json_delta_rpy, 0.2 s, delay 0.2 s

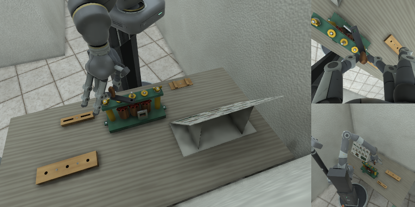R 292 -397 299, 1 -6 -100, 3 -100 6, 17, tips 0 -21 175, 30 107 171, 0 19 177, -30 107 171. Base. Camera 665 -606 781, -34 45 -83, 80 60 0

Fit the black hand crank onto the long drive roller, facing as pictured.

{"arm": {"position": {"x": -23.4, "y": 38.3, "z": 0.2}, "rotation": {"roll": 0.4, "pitch": -0.2, "yaw": -12.4}, "grip": 0.01}}
